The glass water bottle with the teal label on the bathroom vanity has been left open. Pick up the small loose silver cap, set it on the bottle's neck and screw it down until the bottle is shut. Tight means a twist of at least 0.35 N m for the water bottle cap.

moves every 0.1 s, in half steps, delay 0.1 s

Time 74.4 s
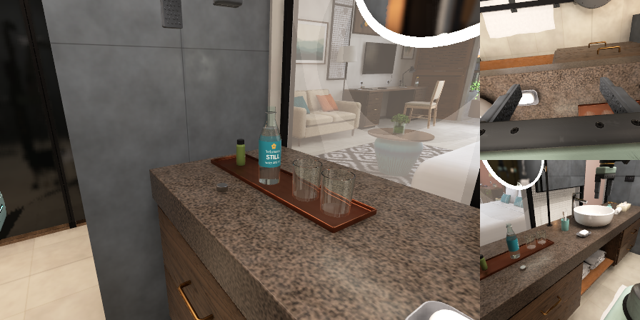C518 R488493318500600500447500585110e399424331

hold
R499504508502500499500
R500510524503500497500
R497520552505500493500
R497532582510498487500
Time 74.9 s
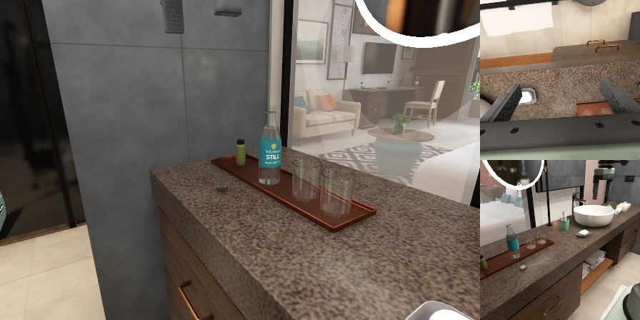C518 R488496323503600502447499585110e397424331

R496540603514498480500
R498546615516498476500
R499546622518496472500
R499544625522496468500
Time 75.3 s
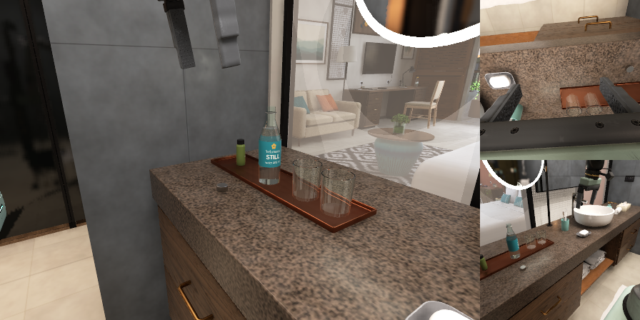C518 R488506348520597514445499584110e389422334

R498544623524496466500
R499544622524496466500
R500540613522496468500
R498532599521496472500
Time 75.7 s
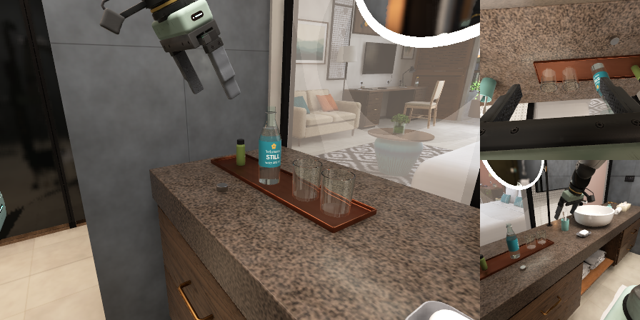C518 R487514372540587529443499582110e386421335

R499528588520496475500
R501522565514498480500
R502514536507500489500
R501508523505500493500
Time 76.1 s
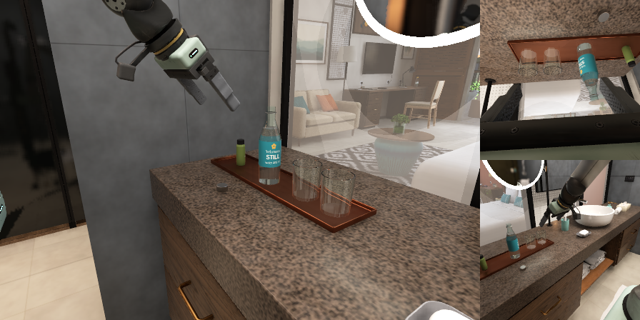C518 R487520389553575539441499581110e389422337

R501506523505498493500
R501506523503498495500
R501506523505500496500
R501506520503500495500
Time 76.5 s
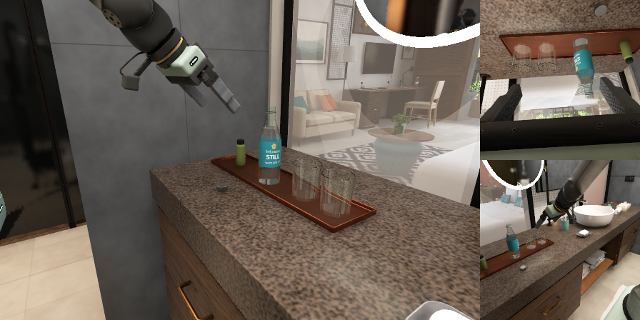C518 R487522394556572542441499581110e392423338

R500508518503498495500
R500508521506498495500
R501508523505500493500e510504512
R500508521505500493500e509502513
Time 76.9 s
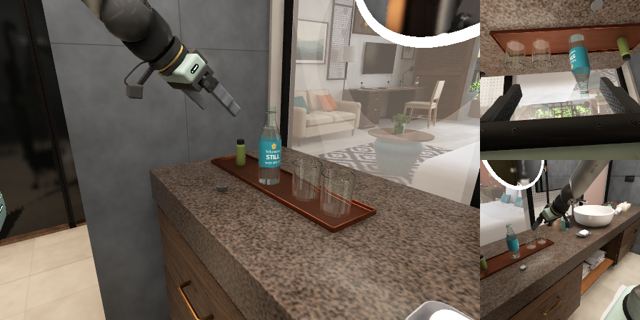C518 R487524399558568545440499580110e394423340

R501508523505500493500
R504514536505498490500
R508518543505498490500
R509520545508500491500
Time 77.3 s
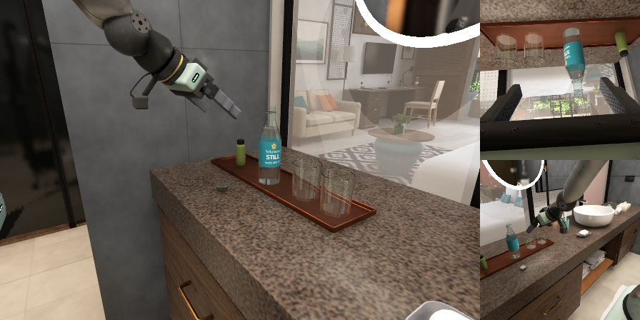C518 R488527406562563548439499580110e398425346

R508520543508500491500e512516561
R510522549507500489500e504522584
R520532567508498488500e507536613
R532542578510498487500e508554635
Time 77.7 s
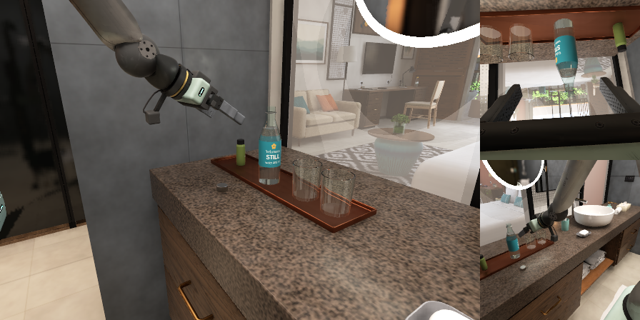C518 R491532418566554551439499579110e401430364

R538542572e506562624
R540538556502500496500e508558596
R536530535e511546565
R524520522e508530538
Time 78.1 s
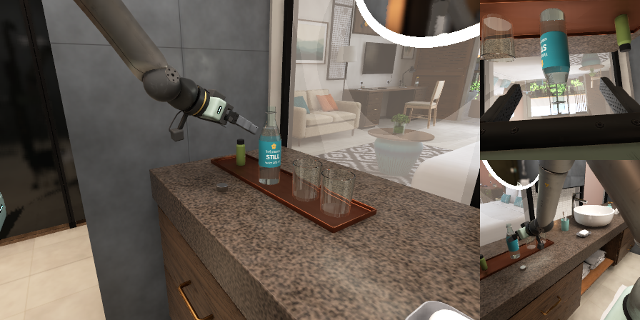C518 R500541431568550553439500579110e403442386

R512508508e504514517
hold
hold
hold
R507510502500500500486
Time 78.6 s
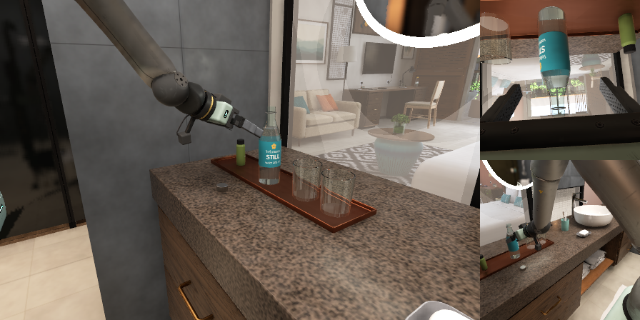C518 R501542432568550553439500579110e403444388

R515522505e509524526
R528538511e512546548
R538550517e517564559
R548554525
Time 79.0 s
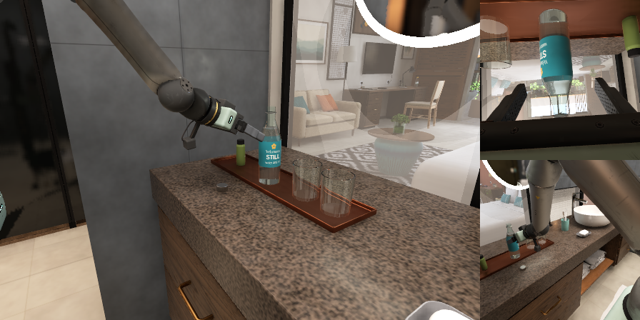C518 R506548433568550553439500579096e406453397

R549548529
R544540530
R539532530
R532524525
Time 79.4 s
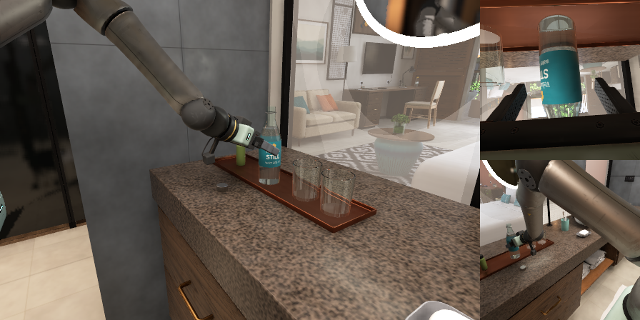C518 R516558440568550553439500579096e414465403

R526518518
R516510513502500499500
R509506508
R505502503
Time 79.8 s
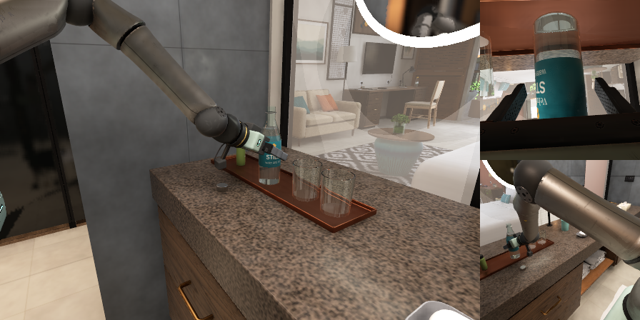C518 R521562444568550553439500579096e417470405

hold
hold
R500500500500500500460
R500500500500500500460
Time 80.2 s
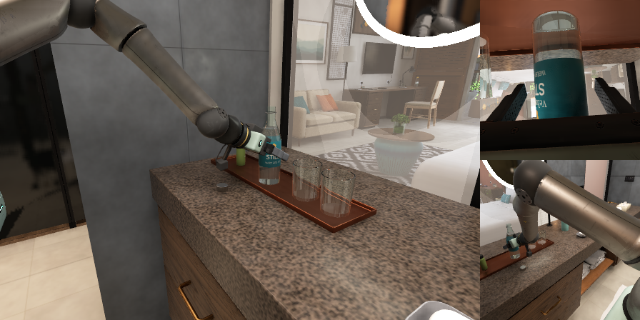C518 R522562444569550553439500579096e417470405

R500500500500500500460
R500500500500500500490
R500500500500500500490
R500500500500500500490
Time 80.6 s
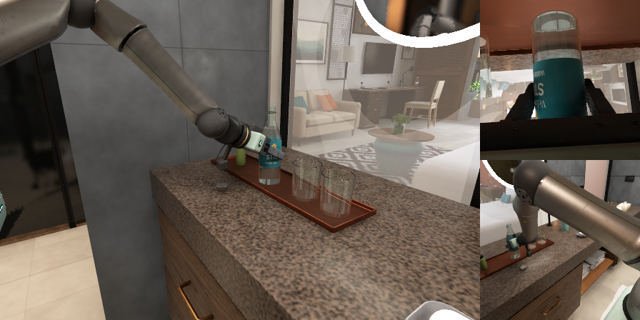C518 R522562444569550553439500579063e417470405

hold
hold
hold
hold
